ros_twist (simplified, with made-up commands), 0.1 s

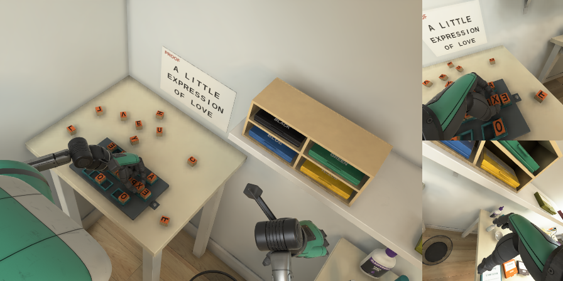R 544 -54 273, 0 0 -100, 100 0 0, 96, tips 15 -12 123, 21 106 124, 4 106 125, -13 107 122, -28 104 102. L 363 361 43, 18 -41 -89, -91 -41 0, 10, tips 15 -29 124, 15 -62 125, 6 -45 63, -10 -42 56, -22 -42 51. Base. Camera 132 -235 1060, 39 50 -77, 87 -47 13

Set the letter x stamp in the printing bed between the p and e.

right_twist: {linear: {x: 0.000, y: 0.000, z: 0.000}, angular: {x: 0.00, y: 0.00, z: 0.00}}
right_gripper: {position: 0.096}
right_thumb: {thumb_x: 0.000, thumb_y: 0.000, thumb_z: 0.000}
right_index: {index_x: 0.000, index_y: 0.000, index_z: 0.000}
right_middle: {middle_x: 0.000, middle_y: 0.000, middle_z: 0.000}
right_ring: {ring_x: 0.000, ring_y: 0.000, ring_z: 0.000}
right_little: {little_x: 0.000, little_y: 0.000, little_z: 0.000}
left_twist: {linear: {x: 0.001, y: 0.001, z: -0.022}, angular: {x: 0.00, y: 0.00, z: 0.00}}
left_gripper: {position: 0.000}
left_thumb: {thumb_x: 0.000, thumb_y: 0.000, thumb_z: 0.000}
left_index: {index_x: 0.000, index_y: 0.000, index_z: 0.000}
left_middle: {middle_x: 0.000, middle_y: 0.000, middle_z: 0.000}
left_ring: {ring_x: 0.000, ring_y: 0.000, ring_z: 0.000}
left_little: {little_x: 0.000, little_y: 0.000, little_z: 0.000}
cmd_vel: {linear: {x: 0.000, y: 0.000}, angular: {z: 0.00}}
